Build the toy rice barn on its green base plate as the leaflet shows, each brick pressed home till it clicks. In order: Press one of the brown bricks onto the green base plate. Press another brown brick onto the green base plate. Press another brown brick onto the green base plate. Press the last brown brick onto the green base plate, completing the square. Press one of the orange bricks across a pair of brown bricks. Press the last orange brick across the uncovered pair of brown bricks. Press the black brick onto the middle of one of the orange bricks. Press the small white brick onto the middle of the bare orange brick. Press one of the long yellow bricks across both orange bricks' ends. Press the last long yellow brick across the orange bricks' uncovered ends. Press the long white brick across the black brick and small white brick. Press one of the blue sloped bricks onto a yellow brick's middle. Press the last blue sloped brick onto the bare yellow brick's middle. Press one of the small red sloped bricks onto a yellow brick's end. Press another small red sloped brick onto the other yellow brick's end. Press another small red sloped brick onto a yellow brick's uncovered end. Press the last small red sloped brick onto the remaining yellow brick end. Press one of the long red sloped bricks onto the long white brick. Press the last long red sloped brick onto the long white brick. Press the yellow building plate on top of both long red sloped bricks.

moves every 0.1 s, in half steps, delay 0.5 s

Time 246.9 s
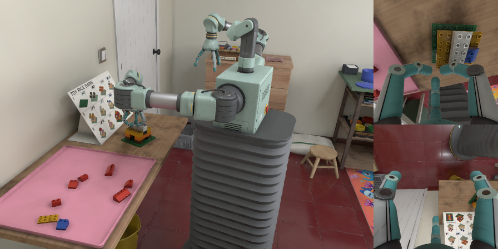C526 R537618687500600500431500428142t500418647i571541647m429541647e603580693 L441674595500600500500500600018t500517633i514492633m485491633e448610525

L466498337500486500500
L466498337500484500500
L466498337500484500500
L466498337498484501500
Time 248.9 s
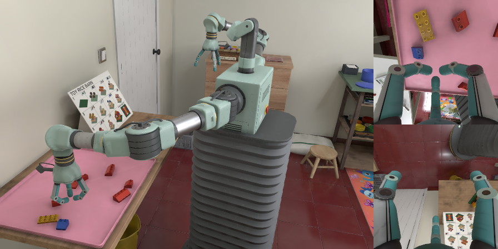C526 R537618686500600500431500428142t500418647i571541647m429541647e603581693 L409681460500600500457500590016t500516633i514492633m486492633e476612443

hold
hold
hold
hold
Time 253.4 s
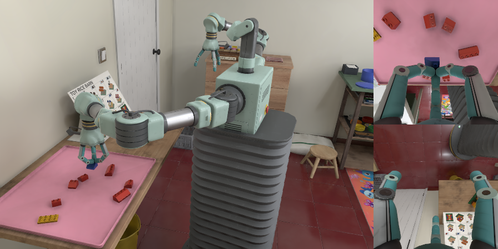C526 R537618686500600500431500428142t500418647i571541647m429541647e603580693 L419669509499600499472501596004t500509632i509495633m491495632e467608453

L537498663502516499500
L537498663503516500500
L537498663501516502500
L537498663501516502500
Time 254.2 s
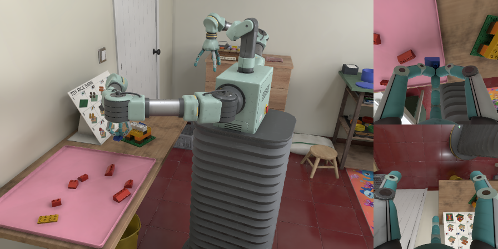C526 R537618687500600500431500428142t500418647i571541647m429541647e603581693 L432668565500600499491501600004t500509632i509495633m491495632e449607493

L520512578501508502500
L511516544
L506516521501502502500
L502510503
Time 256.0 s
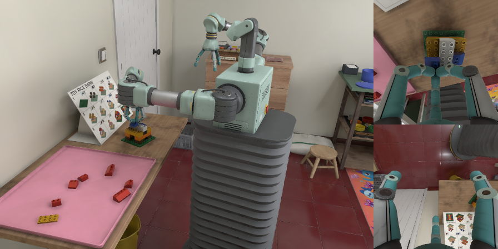C526 R537618687500600500431500428142t500418647i571541647m429541647e603580693 L442672606500600500504500600004t500509632i509495633m491495632e451609536

hold
L502500496500502500500
L499508496500504500500
L499516496500506500500
L499522496
L502522499
L503520500
L503516500
L504512499
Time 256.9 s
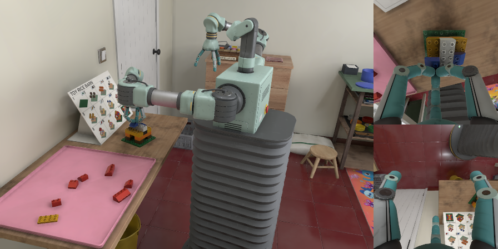C526 R537618687500600500431500428142t500418647i571541647m429541647e603580693 L442673606500600500506500600004t500509632i509495633m491495632e451609536

L503508498
L503506498
L502504496
hold
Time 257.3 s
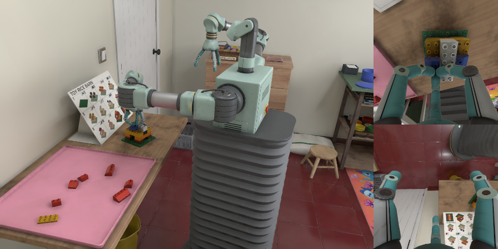C526 R537618687500600500431500428142t500418647i571541647m429541647e603580693 L442677606500600500507500600004t500509632i509495633m491495632e451612536

hold
Lt500495497m507504495
Lt500494496i493505494m508504494
Li492505494
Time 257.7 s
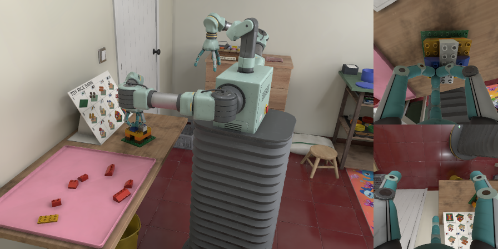C526 R537618687500600500431500428142t500418647i571541647m429541647e603580693 L442679606500600500507500600004t500509632i509495633m491495632e451613536

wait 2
L500502497t500497498i496502497m504502497
L500504497t500500499i499500500m501500500
L500502497t500502500i501499500m499499500
L501498494t500503500i503498500m497498500
L501492494t500503500
L499484496t500496500i497502500m500500501
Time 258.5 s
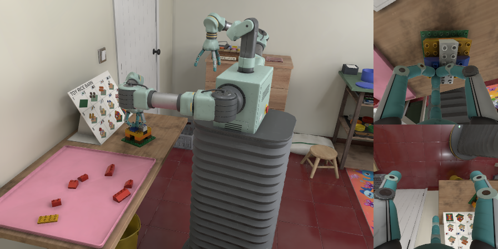C526 R537618687500600500431500428142t500418647i571541647m429541647e603580693 L442679606499600500507500600004t500510632i509495632m491495632e451613536

L496482495i496503500m500500501
L491486495
L487494493t500496500i496503500
L484500492t500497498i496503497m505503496
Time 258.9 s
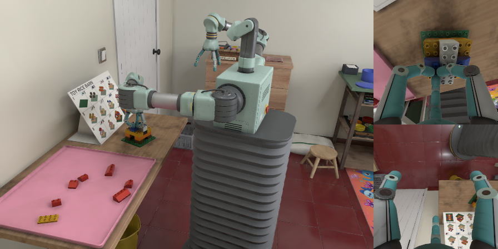C526 R537618687500600500431500428142t500418647i571541647m429541647e603580693 L442679606500600500507500600007t500511632i510494632m490494632e451613536

L488504494t500489492i486509487m516509487
L494510495t500487489i482511482m519511483
L500514497t500491494i488508489m512507491
L502516496t500496497i493504495m506503496
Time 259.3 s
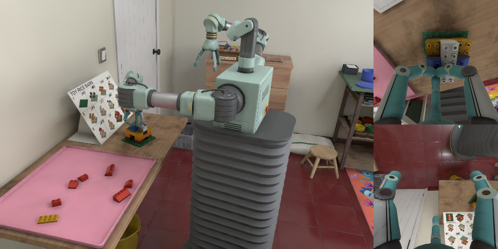C526 R537618687500600500431500428142t500418647i571541647m429541647e603580693 L441677606500600500507500600003t500508632i507496633m489494633e451612536

L503520498t500501500i499501499m501500500
L502528496i499500499m500499500
L503532498t500498498i495503496m504502497
L503532498t500491493i485509487m514508489
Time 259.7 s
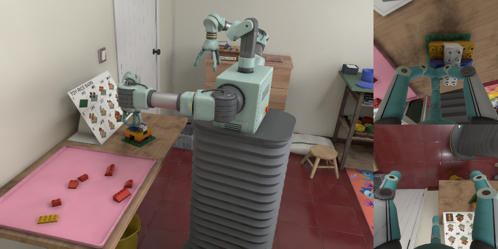C526 R537618687500600500431500428142t500418647i571541647m429541647e603580693 L439678605500600500507500600000t500505631i505496631m493496630e451612536

Lt500485488i478513477m521512480
Lt500485487i478513476m522512478
Lt500485488i478513478m522512480
L502528496t500486488
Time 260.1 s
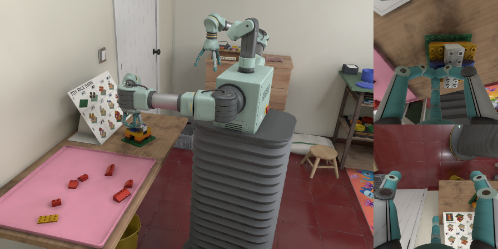C526 R537618686500600500431500428142t500418647i571541647m429541647e603580693 L439680605499600501507499600000t500506630i506495631m493495630e451614536

Li479512478m521512480
L502526496m521511480
L502512496t500487488
L502498496
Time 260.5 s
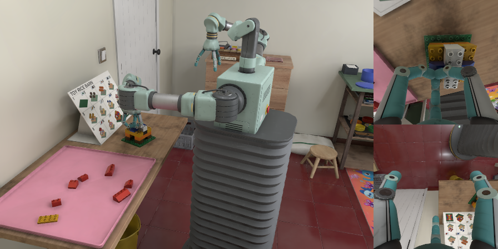C526 R537618686500600500431500428142t500418647i571541647m429541647e603580693 L439680606499600501507499600000t500505628i505495629m493495628e451614536

L502488496t500493493i486508486m515507487
L502478496t500505500i499500498m503500498
L500474490500498500500t500515504i510493504m492494504
L497472477500496500500t500515504i511491504m491492504
L484474447500492500500t500510504
L469474418500486500500t500503501i505497502m496497502
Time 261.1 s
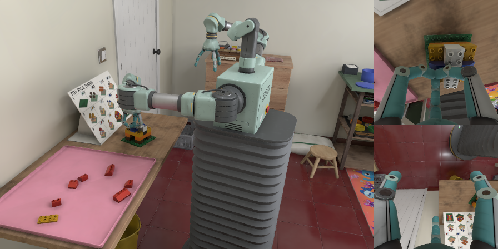C526 R537618687500600500431500428142t500418647i571541647m429541647e603580693 L439680605500600501507500600000t500505628i505495629m493496628e451614536

L453482383500480500500t500499500i501500500m499500501
L444490359500476500500i500502500
L439496345500474500500t500498500i499502500m500501500
L437496339500472500500i499502500m501501500e502506368
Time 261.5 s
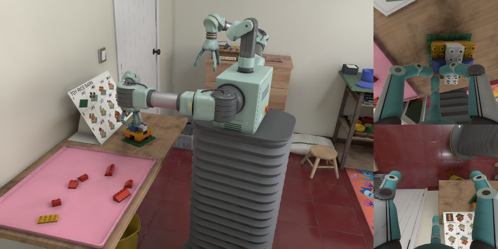C526 R537618687500600500431500428142t500418647i571541647m429541647e603580693 L438677604500600500506500600018t500518632i513489632m487491631e451611535

L437496339500472500500m501501500
L437498339499472498500t500499500i499501500m501501500
L437498339500472500500i499501500
L437500339500472500500m500501500
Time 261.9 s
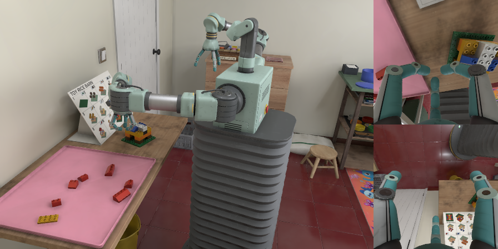C526 R537618687500600500431500428142t500418647i571541647m429541647e603580693 L430674585499600500494500600021t500519632i516489633m485490633e448609519

L436508338500472500500i500501500
L437520339500474500500t500499500i500501500m500501500
L439534342498474501500i500501500
L442544353498476501500
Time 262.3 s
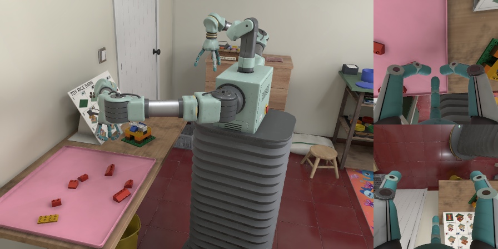C526 R537618686500600500431500428142t500418647i571541647m429541647e603581693 L418674558500600500478500597019t500517632i515490633m486491633e448609496

L452546375498478501500
L463544402500482500500
L477536437
L488526464498494501500
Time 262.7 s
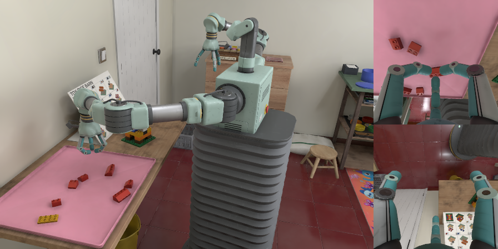C526 R537618686500600500431500428142t500418647i571541647m429541647e603581694 L408675534500600500464500593018t500517632i514491633m486491632e453610479

L495516484498498501500
hold
hold
L503498500
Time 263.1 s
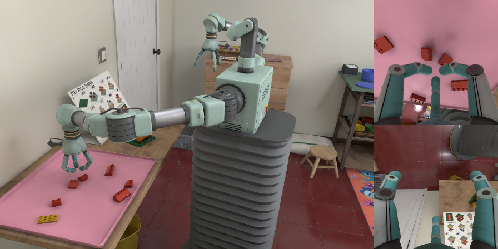C526 R537618686500600500431500428142t500418647i571541647m429541647e603580694 L398684510500600500451500587017t500516632i514492633m486492632e456614472

hold
hold
hold
hold
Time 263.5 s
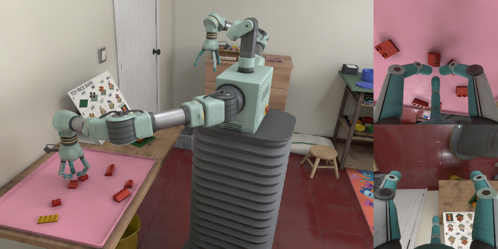C526 R537618686500600500431500428142t500418647i571541647m429541647e603580693 L396687507500600500449500586017t500516632i514492633m486492632e456616471

L504498502
hold
hold
hold
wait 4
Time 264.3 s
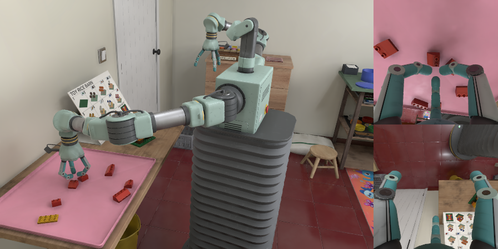C526 R537618686500600500431500428142t500418647i571541647m429541647e603580693 L396687508500600500449500586017t500516632i514492633m486492632e456616471

L502504499
L500516500500504500500
L501526502
L503534500500506500500
L503530500
L502522499
L502512499t500496500i496503500m504502500
hold
Lt500496500i496503500m504503500
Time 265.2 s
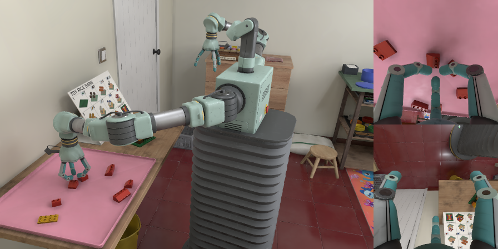C526 R537618686500600500431500428142t500418647i571541647m429541647e603580693 L396690508500600500451500587017t500516632i514492633m486492632e456617472

Lt500496500i495502500m504503500
Lt500496500i495502500m504503500
Lt500496500i495502500m504502500
Lt500500499i498501498m502501498
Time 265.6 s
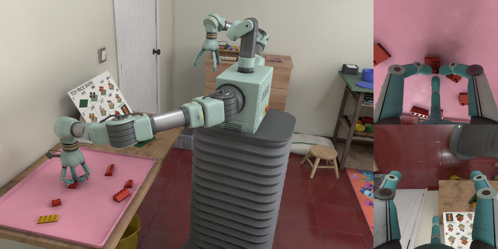C526 R537618686500600500431500428142t500418647i571541647m429541647e603580693 L396694508500600500452500588015t500516632i514492633m486492633e456619473

Lt500498498i495503496m505502496
Li495503495
Lt500497498
Li495503496m505503496
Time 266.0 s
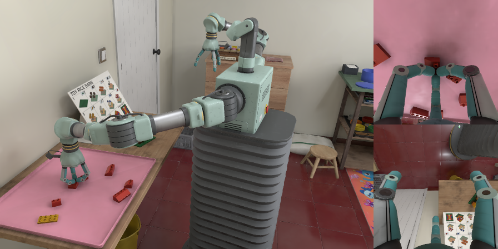C526 R537618686500600500431500428142t500418647i571541647m429541647e603580693 L396695508500600500452500588005t500511633i509495633m491495633e456620473

Lt500496497i494504495
Li493504495m506504495
Lt500495497i493504494m507504495
L503496500
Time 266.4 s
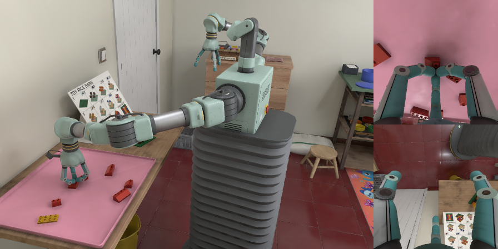C526 R537618686500600500431500428142t500418647i571541647m429541647e603580693 L396694508500600500452500588004t500510632i509495633m491495632e456620473

L503486500
L505472504
L509452511500502500500t500497498i495503496m505503496
L518436529500506500500
L530426552500510500500
L543420576500512500500
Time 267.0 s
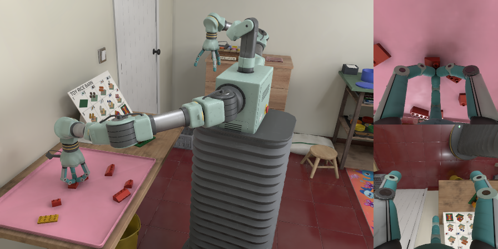C526 R537618686500600500431500428142t500418647i571541647m429541647e603580693 L396694508500600500452500588004t500510632i509495632m491495632e456620473

L551418592500514500500
L555424601500516500500
L558432605500518500500
L559448603502518499500
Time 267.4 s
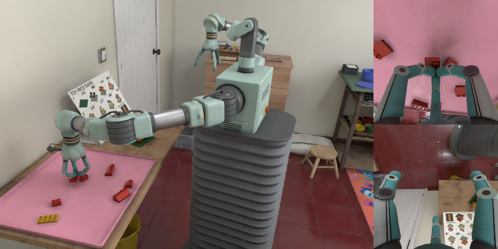C526 R537618686500600500431500428142t500418647i571541647m429541647e603580693 L398687511500600500454500589004t500510632i509495632m491495632e456616472

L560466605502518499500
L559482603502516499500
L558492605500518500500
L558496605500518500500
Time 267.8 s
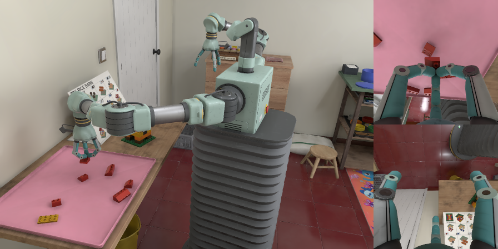C526 R537618686500600500431500428142t500418647i571541647m429541647e603580693 L406674526499600499462500592004t500510632i509495632m491495632e455609474

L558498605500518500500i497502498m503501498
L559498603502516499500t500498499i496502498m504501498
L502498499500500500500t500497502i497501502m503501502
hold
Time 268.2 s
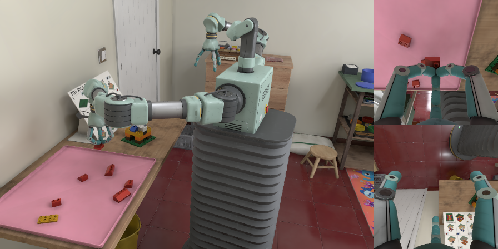C526 R537618686500600500431500428142t500418647i571541647m429541647e603580693 L417668544500600500471500596004t500510632i508495632m491495632e452606481

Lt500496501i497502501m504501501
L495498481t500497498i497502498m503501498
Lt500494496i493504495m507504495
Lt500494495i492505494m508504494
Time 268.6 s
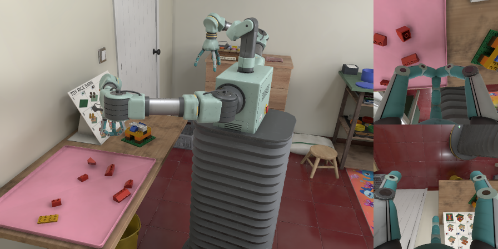C526 R537618687500600500431500428142t500418647i571541647m429541647e603580693 L425668560499600499480500598000t500509631i507496631m493497631e449606493

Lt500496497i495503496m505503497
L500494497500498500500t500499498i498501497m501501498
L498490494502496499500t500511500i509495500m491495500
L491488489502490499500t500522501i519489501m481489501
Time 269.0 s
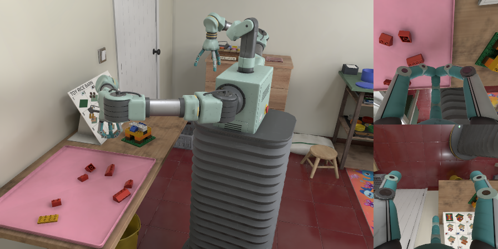C526 R537618686500600500431501428142t500418647i571541647m429541647e603580693 L423668555500600499478500598000t500508634i507496634m493496634e450605490

L485488484502482499500t500523501i522488501m479487501
L476490478500472500500t500516501
L469492473500462500500t500507500
L464496470500456500500i503498500
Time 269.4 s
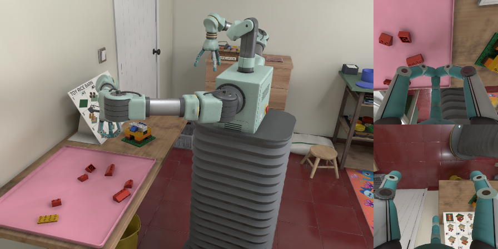C526 R537618687500600500431500428142t500418647i571541647m429541647e603581693 L423668556500600499477501597000t500508634i507496634m493497633e449605490

L460498468500454500500
L460500468500454500500
L460500468501454502500
L462512466501454502500
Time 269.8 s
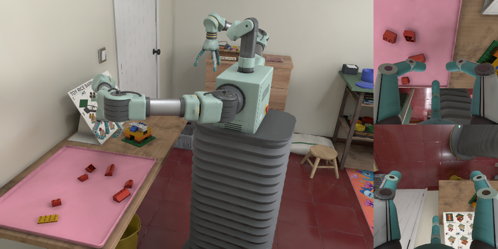C526 R537618687500600500431500428142t500418647i571541647m429541647e603581694 L420666553500600500467500594046t500531635i527485634m474484634e450605489

L462526466498454501500
L460544468498454501500
L460556468500454500500
L461564469500454500500
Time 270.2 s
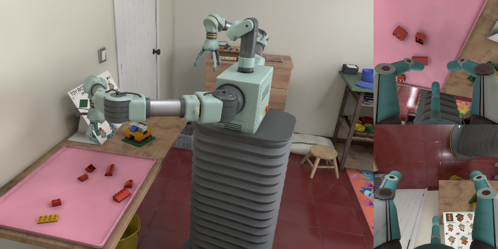C526 R537618687500600500431500428142t500418647i571541647m429541647e603581694 L413666548501600500442500582049t500533635i528483634m472483634e450605488

L464564470500456500500
L468558474500462503500
L475550477500468503500
L484540482501478502500
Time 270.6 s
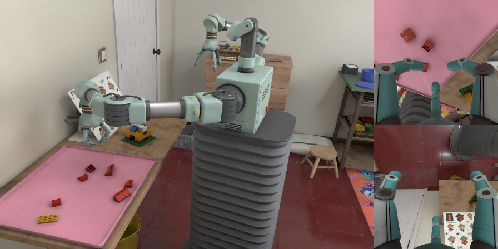C526 R537618686500600500431500428142t500418647i571541647m429541647e603581694 L405671543500600500422500563049t500533635i528483634m472483634e450608488

L491528489500486500500
L496518495
L499510498
hold
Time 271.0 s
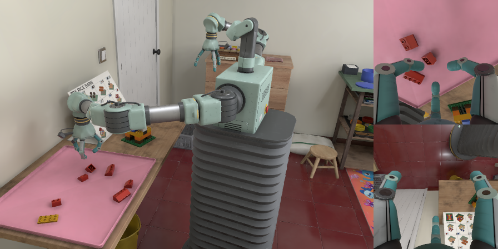C526 R537618687500600500431500428142t500418647i571541647m429541647e603581694 L399682539500600500409500542049t500533635i528483634m472483634e450615490

hold
hold
hold
hold
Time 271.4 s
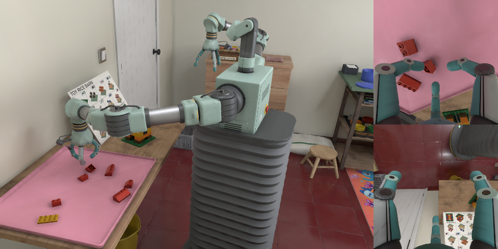C526 R537618686500600500431500428142t500418647i571541647m429541647e603581693 L397688537500600500406501534049t500533635i528483634m472483634e450619491

L508508501501504502500t500500499i500500499
L512518503501506502500
L512530503500506500500
L507536500
L504538499
L502538499
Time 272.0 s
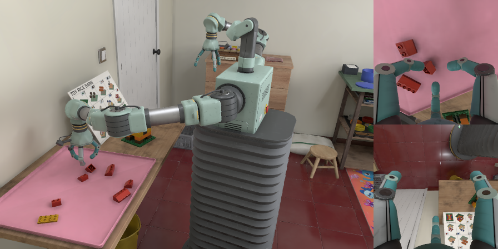C526 R537618686500600500431500428142t500418647i571541647m429541647e603581694 L397688537500600500406500534049t500533635i528483634m472483634e450620491

L502530499
L502524499
hold
hold
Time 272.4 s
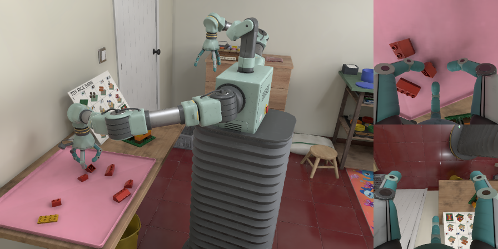C526 R537618686500600500431500428142t500418647i571541647m429541647e603581694 L398694538500600500407500537049t500533634i528484633m472483634e450622491

Lm500501500
Lt500492499i493504499m507505499
Lt500496499i494503498m505504498
L502500496t500488495i483510491m516510491
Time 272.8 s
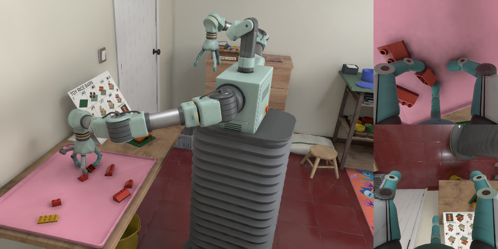C526 R537618687500600500431500428142t500418647i571541647m429541647e603581694 L398699538500600500407500537049t500533634i528484633m472483634e450625492

Lt500479488i473516480m527515480
Lt500479487i474515480m526514480
Lt500487493i477509485m523509485
L502498499t500499501i481503490m519503490
Lt500503503i485500495m515500495
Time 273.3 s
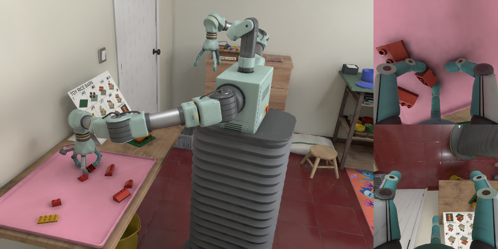C526 R537618687500600500431500428142t500418647i571541647m429541647e603581694 L398699538500600500407500537040t500528633i524486633m476486633e450626492

Lt500507504i490498498m511497498
Lt500509504i495495500m506494500
Lt500509504i498494501m502493501
Lt500505504i498495502m501494503
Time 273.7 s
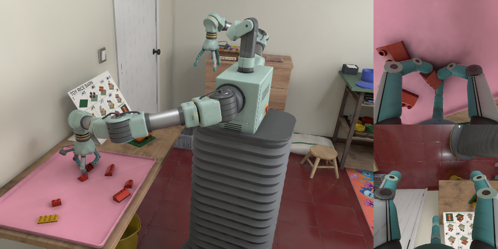C526 R537618686500600500431500428142t500418647i571541647m429541647e603581693 L398699538500600500407500537019t500512625i520496628m479497628e450626492

Li498497502
Li496497502m504497502
Li496497501m504497501
L502498499i495497500m505497500
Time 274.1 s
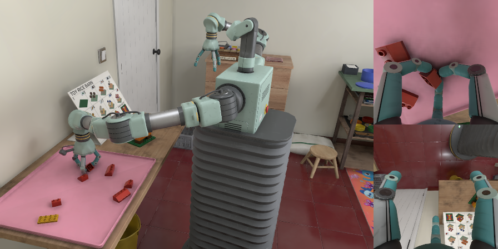C526 R537618687500600500431500428142t500418647i571541647m429541647e603581694 L398700538500600500407500537024t500517629i521494631m479495630e450626492

hold
Li494498499m506498499
hold
Li494499498m506499498
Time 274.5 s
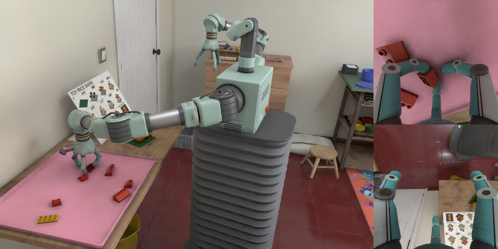C526 R537618687500600500431500428142t500418647i571541647m429541647e603581694 L398699538500600500407500537031t500523633i522490633m478490633e450626492

Li493499498m507499498
L505496496i493500497
L506488495m507500497
L508472491501502502500i492500496m508500497
L507454487501506502500
L511436469501516502500i491501496m508501496
